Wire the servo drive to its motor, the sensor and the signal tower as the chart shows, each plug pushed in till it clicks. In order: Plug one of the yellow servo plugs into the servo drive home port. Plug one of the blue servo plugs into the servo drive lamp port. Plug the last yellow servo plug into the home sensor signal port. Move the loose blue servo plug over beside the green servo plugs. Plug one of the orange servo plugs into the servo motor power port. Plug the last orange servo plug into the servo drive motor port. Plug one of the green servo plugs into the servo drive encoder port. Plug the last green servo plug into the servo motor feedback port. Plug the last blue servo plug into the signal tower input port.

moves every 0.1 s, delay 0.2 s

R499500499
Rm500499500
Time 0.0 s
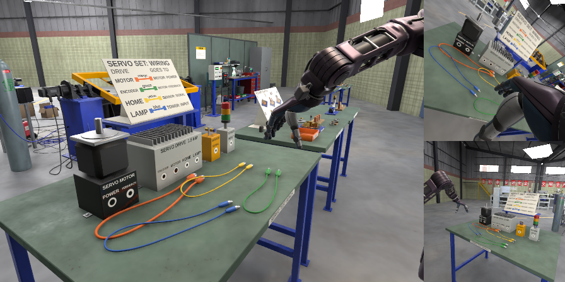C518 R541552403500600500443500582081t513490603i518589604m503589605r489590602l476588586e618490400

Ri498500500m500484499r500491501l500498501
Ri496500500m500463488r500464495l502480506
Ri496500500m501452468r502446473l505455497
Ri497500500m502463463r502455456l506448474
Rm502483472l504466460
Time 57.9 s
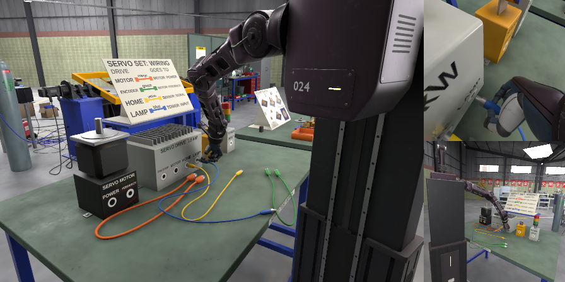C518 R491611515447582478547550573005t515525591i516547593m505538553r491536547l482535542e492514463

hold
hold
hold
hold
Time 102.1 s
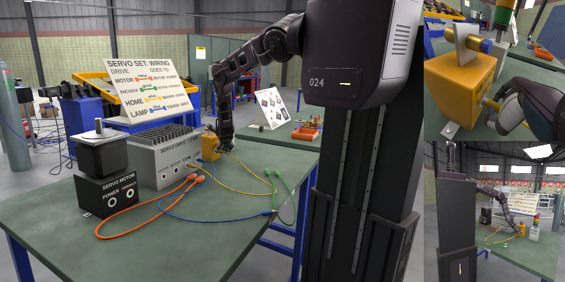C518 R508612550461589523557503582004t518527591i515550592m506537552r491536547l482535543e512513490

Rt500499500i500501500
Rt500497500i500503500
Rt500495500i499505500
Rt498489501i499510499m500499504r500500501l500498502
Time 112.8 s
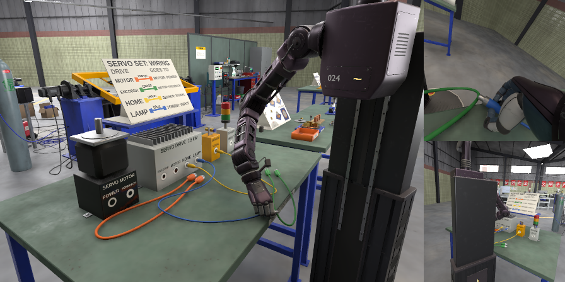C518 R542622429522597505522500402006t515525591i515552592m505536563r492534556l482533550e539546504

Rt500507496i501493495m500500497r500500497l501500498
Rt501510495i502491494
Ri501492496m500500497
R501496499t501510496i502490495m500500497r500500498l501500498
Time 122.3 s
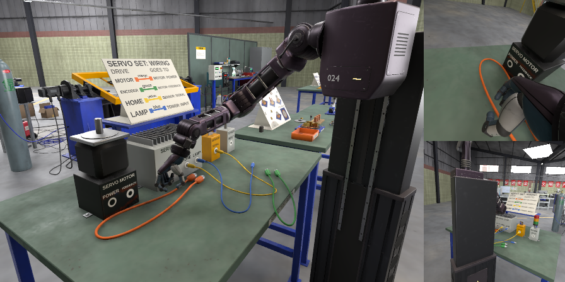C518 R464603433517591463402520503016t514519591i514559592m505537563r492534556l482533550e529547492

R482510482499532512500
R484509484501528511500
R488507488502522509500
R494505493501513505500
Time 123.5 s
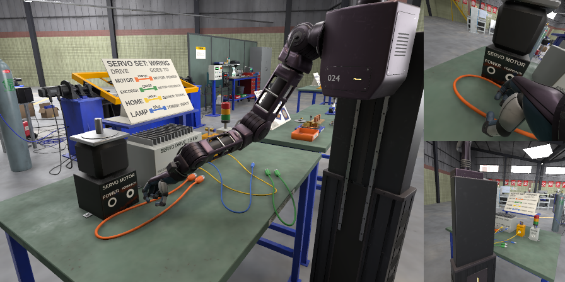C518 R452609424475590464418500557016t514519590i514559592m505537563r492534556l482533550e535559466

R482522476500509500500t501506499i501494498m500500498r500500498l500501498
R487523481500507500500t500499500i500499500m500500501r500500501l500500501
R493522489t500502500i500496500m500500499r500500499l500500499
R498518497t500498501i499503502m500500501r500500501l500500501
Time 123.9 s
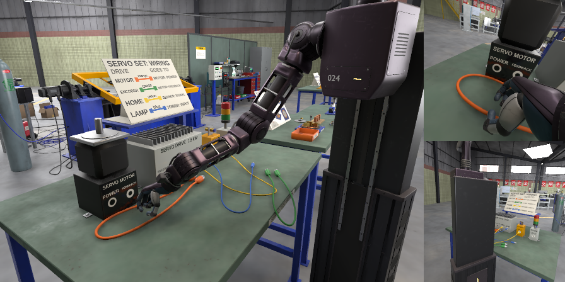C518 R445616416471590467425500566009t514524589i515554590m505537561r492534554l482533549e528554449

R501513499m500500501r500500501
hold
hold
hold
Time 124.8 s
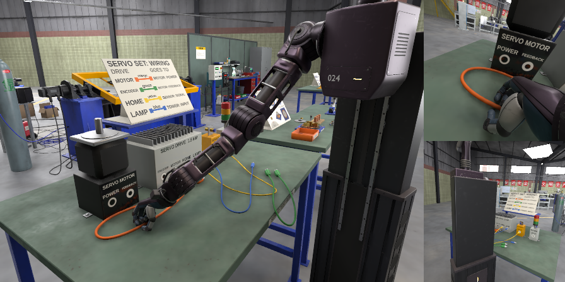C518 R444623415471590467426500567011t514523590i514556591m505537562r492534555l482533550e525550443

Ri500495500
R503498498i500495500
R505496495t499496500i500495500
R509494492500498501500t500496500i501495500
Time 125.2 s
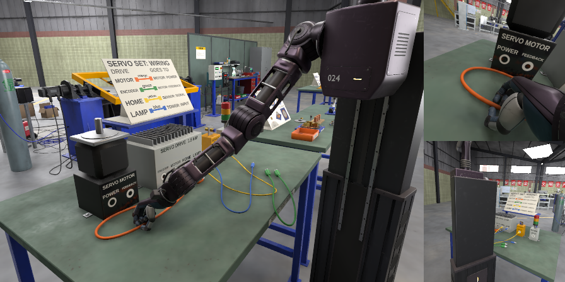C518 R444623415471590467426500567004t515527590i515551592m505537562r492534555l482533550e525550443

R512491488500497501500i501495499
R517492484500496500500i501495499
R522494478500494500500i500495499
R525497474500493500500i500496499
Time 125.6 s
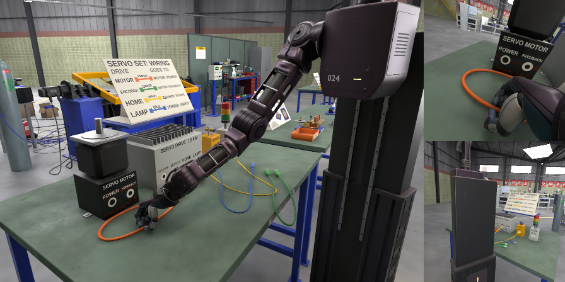C518 R446621412471590467425500566004t514524590i516545592m505537562r492534555l482533550e528553445

R527498472500492500500t500504499
R528498471500492500500t501512496i502492494m500500498r500500498l500500499
R528499471500492500500t500504501i500502501m500500501r500500501l501500500
R528499471500493500500t500504501m500500501r500500501e512505496
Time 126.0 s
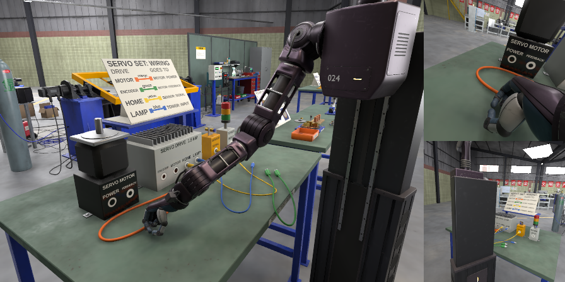C518 R456620401475590464418500558000t515526590i517540591m505537562r492534555l482533550e536558445

R527499471500493500500t500504501m500500501r500500501l500500501
R528499471500492500500t500505500
R528499471500492500500t500505500
R527499472500492500500t500505500
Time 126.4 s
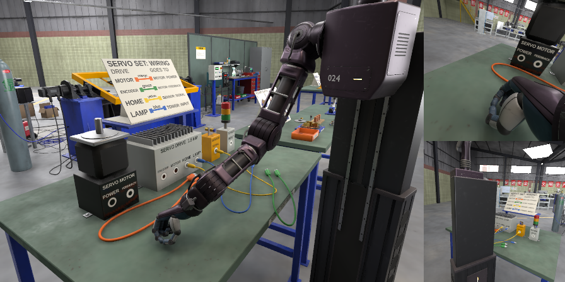C518 R467619390478590462413500550000t515531591i516542592m505537563r492534556l482533550e541559443

R527499472500493500500t501507496i501493495m500500499r500500499l501500499
R525501474500493500500t502513491i502487490m500500497r500500497l501500498
R521504478500494500500t503517487i503483486
R515507484499496500500i503484487m500500497l500500498
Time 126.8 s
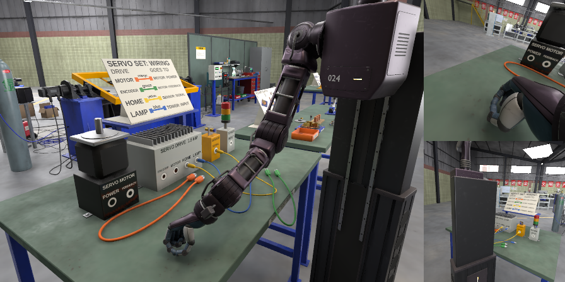C518 R475619380482590460409500541000t514534591i516543592m505537562r492534556l482533550e544560440

R511506489499497500500m500500497r500500498l500500498e499498495
R507504493r500500498e497498498
Rm500500497r500500498l501500498e497499500
Rr500500498
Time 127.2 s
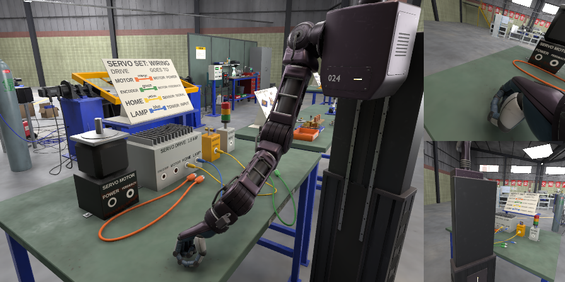C518 R482621373484590459407500536000t514535590i516542591m505537558r492534553l482533547e546560436

Rm500500498r500500498l500500498
Rm500500498r500500498l500500498
R500499501
R496493505t503511492i502490492m500500501r500501500l500500501
R490485512t501503497i500499497m500500505r500500502l500500503
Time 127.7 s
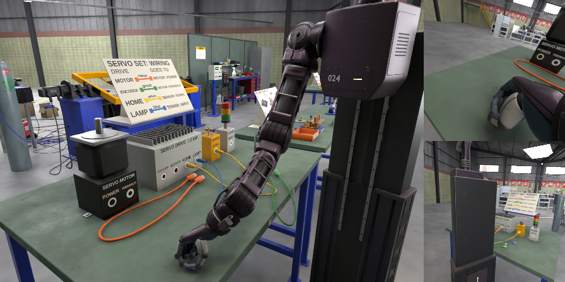C518 R483622372485590459406500535000t514535590i516542591m505537555r492533549l482533544e546560436

R483478521501501500500t501489501i498514500m500500508r500500504
R477476528501503500500t501495501i499507501l500500505
R471482536501507500500t500487502i498513501r500500503
R468491542502510500500l500500501
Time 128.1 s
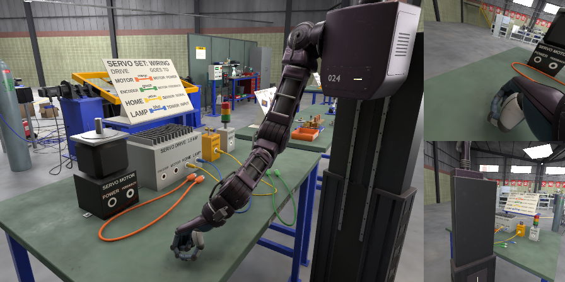C518 R479617377485590459407500536000t514534589i516544590m506537559r492533551l482533547e545561441

R465498546503512499500r500500502l500500501e483496517
R464500546503514499500t500497499e481494514
R464501547503515499500e481492511
R465501546502514499500
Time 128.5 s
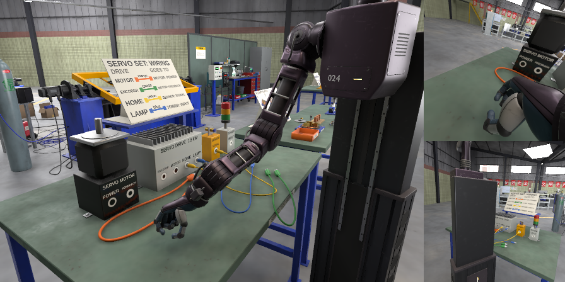C518 R465612395480591464412500548013t514521591i514557591m505537562r492533554l482533550e538560450

R470501540502512499500
R477500531502510499500
R487499518
hold
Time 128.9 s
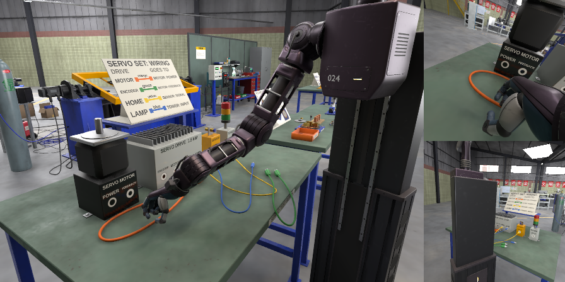C518 R452613412476592470422500563014t514521590i514557591m505537562r492533555l482533550e532557453

hold
R501500499
hold
hold
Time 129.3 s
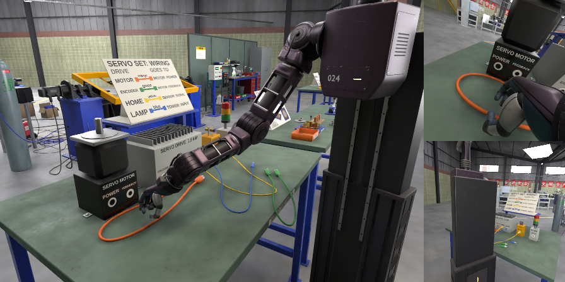C518 R450613416475593472424500565014t514521590i514557591m505537562r492533555l482533550e531556453

hold
R498506496500502500500
R495513492500504500500
R495519490500504500500
R496520492500503500500
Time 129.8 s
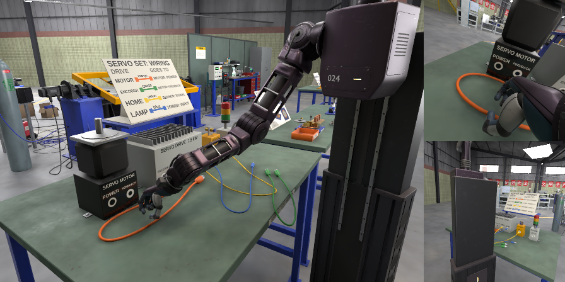C518 R449615415475593472425500566014t514521590i514557591m505537562r492533555l482533550e529555449

R499517496
R501512499
R502506501
R501502500
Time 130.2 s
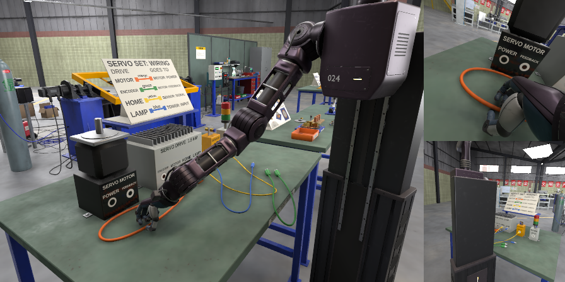C518 R447621412474593473428500569014t514521590i514557591m505537562r492533555l482533550e526551442

hold
hold
Ri500501501
Rt500500501
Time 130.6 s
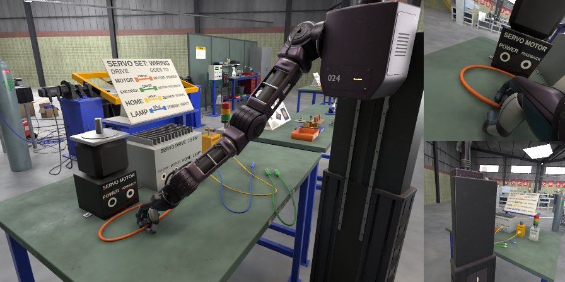C518 R447623412474593473428500569014t514521590i514557591m505537562r492533555l482533550e525549440

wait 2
R501502500
hold
Rt499500501
hold
Ri499501501
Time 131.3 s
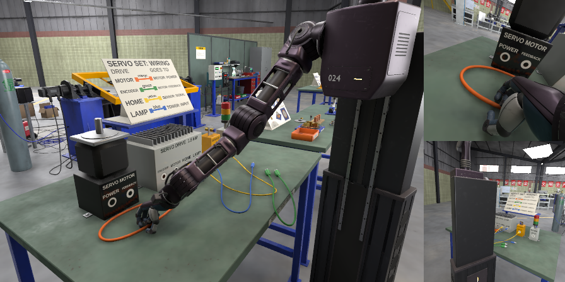C518 R447623412474593473428500569013t514521590i514558591m505537562r492533555l482533550e525549440

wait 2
Rt500505500i500495500
hold
R501503500i501495500
Rt500503500i500495500
Ri500495500
Rt500497501
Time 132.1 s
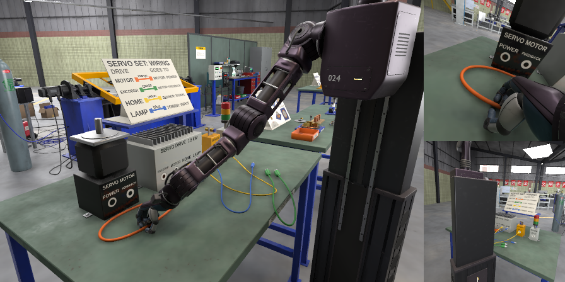C518 R447623412474593473428500569007t515525590i515553591m505537562r492533555l482533550e525549440

Ri500496501
Ri500496501
Ri500496501
R503501499i500495500
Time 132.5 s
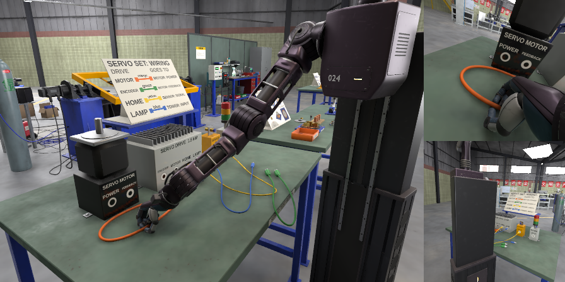C518 R447623412474593473428500569005t515525590i515549591m505537562r492533555l482533550e525549440

R503499499
Ri501495499
Ri501495499
Rt499500500i500499500
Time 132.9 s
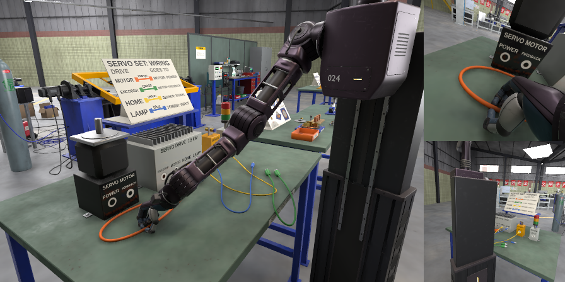C518 R447623412474593473428500569004t515523590i516544592m505537562r492533555l482533550e525550441

Rt500507498i501495497m500500499r500501499l500500499
Rt500511496i501492494m500500497r500500497l501500498
hold
Rt500509496i501491494m500500497r500500498l501500498
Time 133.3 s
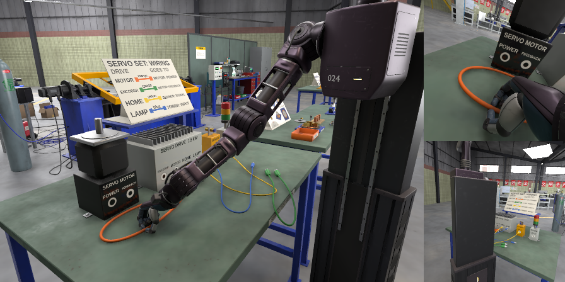C518 R447623412474593473428500569002t515524590i517542592m506537562r492534555l482533550e525550441

Rt500509496m500500497r500500498l500500498
Ri501490493r500500498
R502499499m500500497r500500498l500500498
R504498497500499500500t501510496r500500498
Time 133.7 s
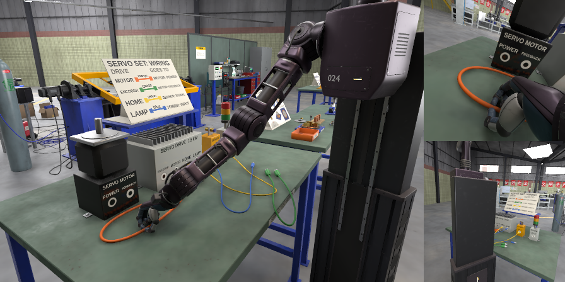C518 R447623412474593473428500569001t515526591i517542592m506537558r492534552l483533548e525550441

R509498491500497500500m500500498r500500498l500501498
R515498484500495500500m500500498r500501498
R521498478500494500500m500500498l500501498
R524499475500493500500t501511495i502489492m500500498
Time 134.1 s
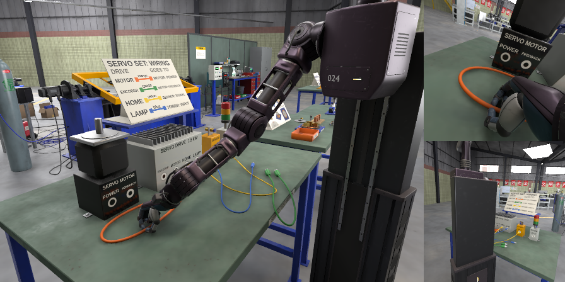C518 R448623411475593473427500568001t515526591i516542592m506537556r492533550l482533546e527551441

R525499474500493500500m500501498r499501499
R525499473500493500500l500501499
R525500473500492500500t501512494i503488491
R525499473500492500500r500501499
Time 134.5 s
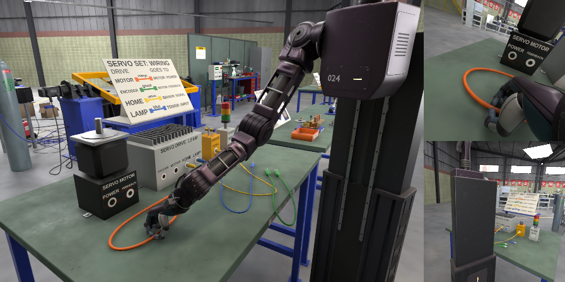C518 R458622401478593470420500561002t515526591i516542592m506538553r492535548l482534544e534556441

R525500473500492500500i503487491
R525500473500493500500t501513494
R525500473499493500500i503487490
R526499473500493500500t501514493e509502494
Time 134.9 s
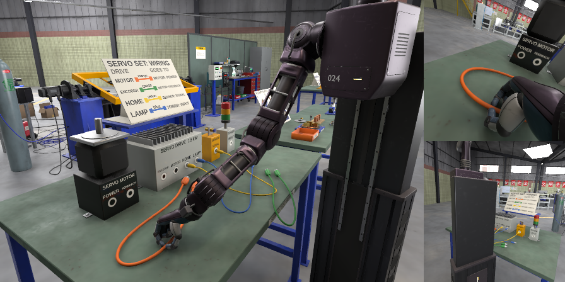C518 R467622390481593468415500552002t515526591i516542592m506538552r492536547l482535543e539557438

R526499473500492500500i503486489
R525499473500492500500
R523500475500493500500t501515493
R519500479500494500500t501515492i503485488e503498493
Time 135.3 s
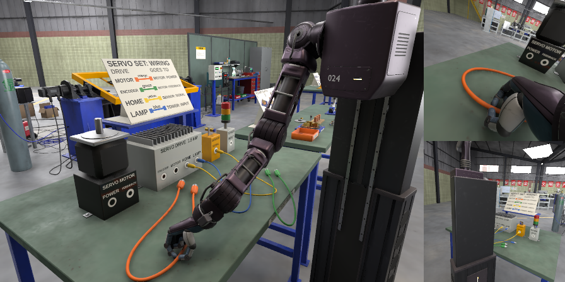C518 R476622380484593466410500543002t515526591i516542592m506538552r492536547l482535543e543558435

R513500486e498498497
R507500493500498500500t501516492e497499500
Re499500500
Rt502516491i504484487
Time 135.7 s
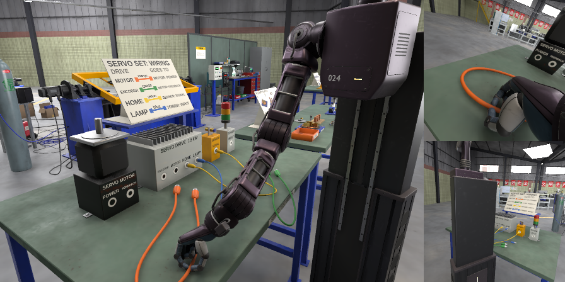C518 R483622373486593466407500537002t515526591i516542592m506538552r492536547l482535543e544558433

Rt502517491
hold
Ri504483486
Rt502518490
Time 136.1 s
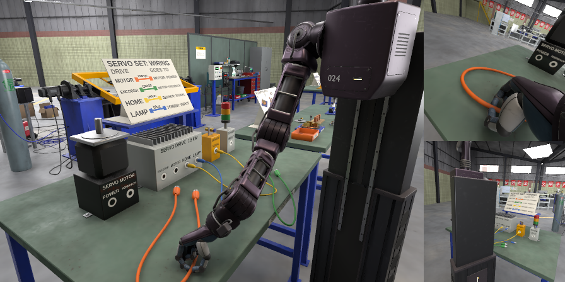C518 R483622372487593465407500537002t515526591i516542592m506538552r492536547l482535543e543558434

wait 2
Rt501510496i502492493m500499502r500500501l500500501
Rt499496501i498512500m500498506r500498505l501497503
Rt498485501i497526500m500499506l501498506
Rt498482502i497526501r500499507l500499503
Ri498520500m500500505l500500502
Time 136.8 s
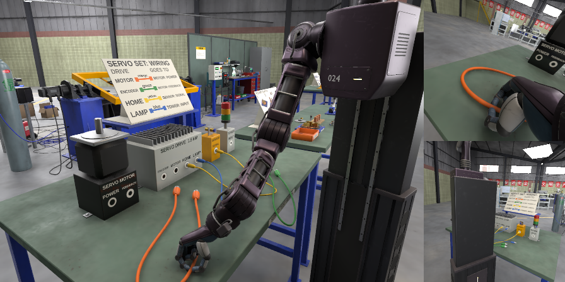C518 R483622372487593465407500537001t515527590i516544592m506537554r492535548l482535544e543558434

Rt499492500i499508500l500500501
Rt499495500i500502500
R501498500t499496499l500500501
R501492500l500500502
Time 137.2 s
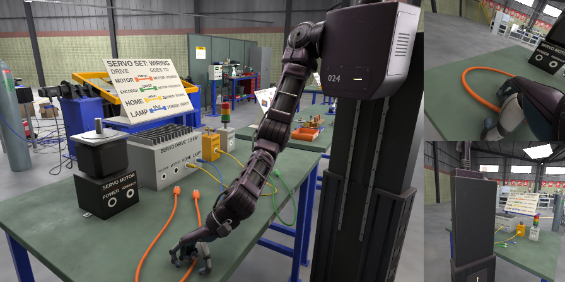C518 R483622372487593465407500537032t513509592i513571593m506536562r492534555l482533548e543558434

R501483500t500499500
R501474500t500501500
R501469500
R501471499t500502500
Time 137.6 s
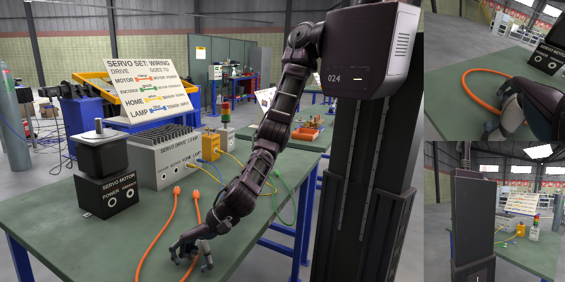C518 R483618372487593465407500537035t512506592i513571593m506536562r492534555l482533550e544559436

R501477499
R500486499
hold
hold
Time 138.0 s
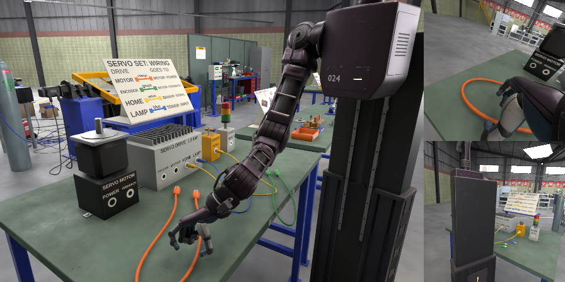C518 R483609372487593465407500537033t512508592i513571593m506536562r492534555l482533550e544560438

hold
hold
R505497511499494500500t500501499i500499499
R509494524499487500500i500499500
R514491539499479500500t500504500i500496500l500500499e498511565
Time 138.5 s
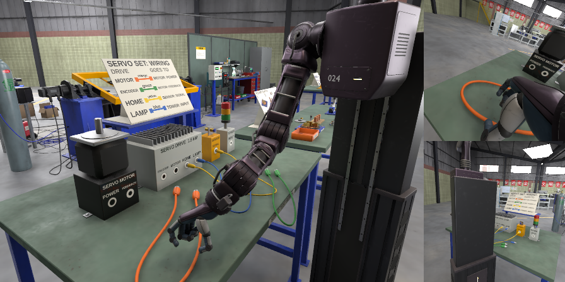C518 R483607372487593465407500536032t512508592i513571593m506536562r492534555l482533550e544560440

R517489547498474500500t500503499i500497499l501500500e493504577
R519488550498472499500t500505500i500495499l500500499e490495583
R520488550498471498500t500501499i500498499l501500500
R520488549499471498500t500502499i500497499
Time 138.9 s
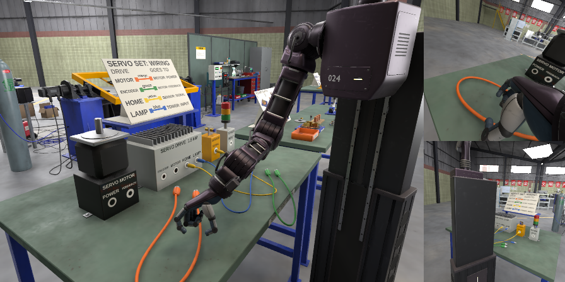C518 R488604385495592462401500514028t512511591i513567592m506536562r492534555l482533550e544563459

R519488548499471498500t501505499i501495499m500500498r500500498l500500498
R516490542499475498500t501500500i500499500m499500500r500499500l500500501
R513492533499480498500t501503500i501497500m500500499r500500499l500500499
R508495519499488499500t500498501i499503501m500500501r500500501l500500501
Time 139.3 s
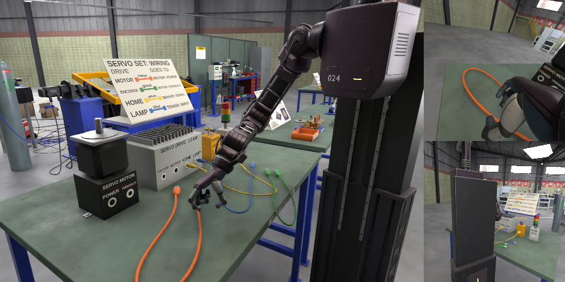C518 R496600404511592462403502476023t513514590i514564591m506536562r492534555l482533549e539555489

Rt500499500i500502500
hold
Ri500501500
hold
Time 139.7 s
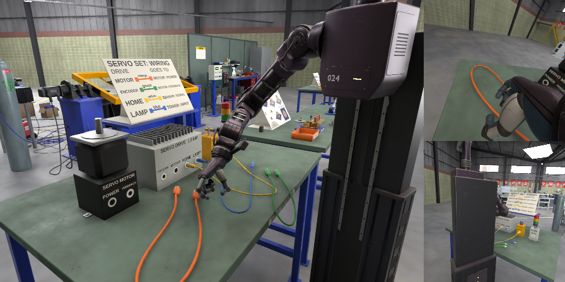C518 R500597413520591463409503458023t513515591i513564591m505536562r492534555l482533550e535546501

hold
hold
B504502500
B512506500
B521511500
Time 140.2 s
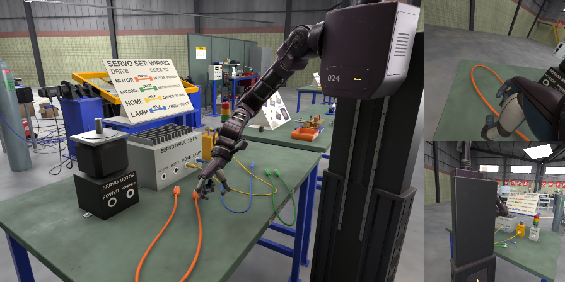C518 R500597413520591463409503458024t513514590i513565591m505536562r492534555l482533550e535546501

B529516500
B536520500
B543524500
B550527500
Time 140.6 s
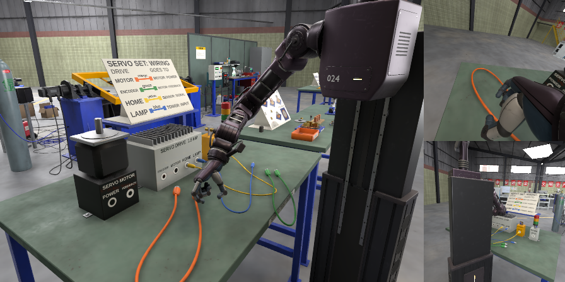C518 R496597405520591463409503458024t513514590i513565591m505536562r492534555l482533550e531546493

B555529501
B558531501
B560533500
B562534500
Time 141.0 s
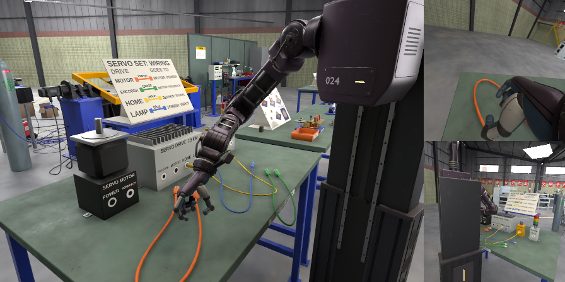C518 R484597381520591463409503458024t513514590i513565591m505536562r492534555l482533550e518546466

B563534500
B562533500
B559532500
B556531501
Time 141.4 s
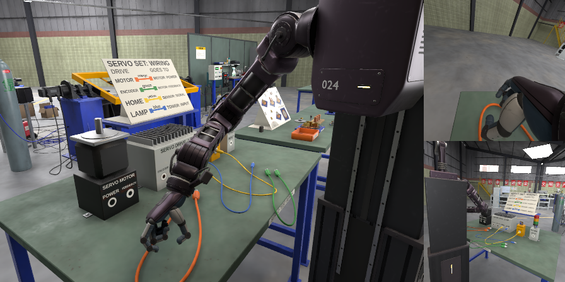C518 R471597354520591463409503458024t513514590i513565591m505536562r492534555l482533550e505546440

B551528501
B545524500
B539521500
B532517500
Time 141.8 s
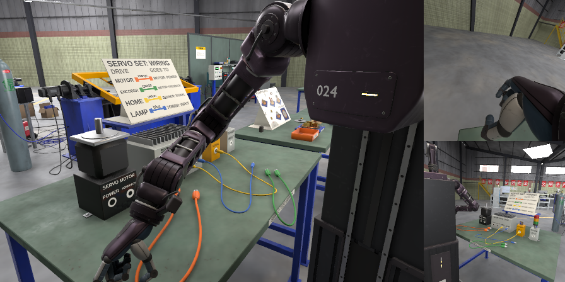C518 R460598333520591464409503458024t513514590i513565591m505536562r492534555l482533550e496546422

B524513500
B515508500
hold
hold
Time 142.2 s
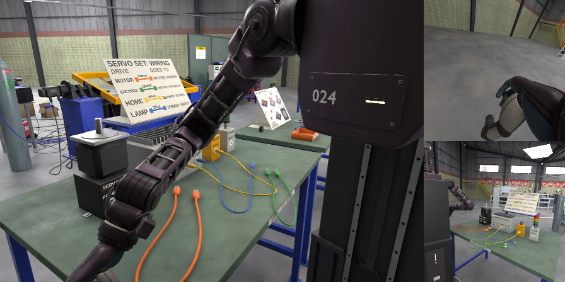C518 R452598318520591464409503458024t513514590i513565591m505536562r492534555l482533550e488545406

hold
hold
hold
hold
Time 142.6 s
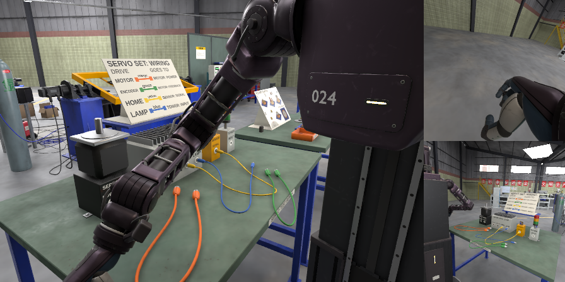C518 R452597318520591463409503458024t513514590i513565591m505536562r492534555l482533550e488545406

hold
hold
R506500507499493503500
R511500514498486507500
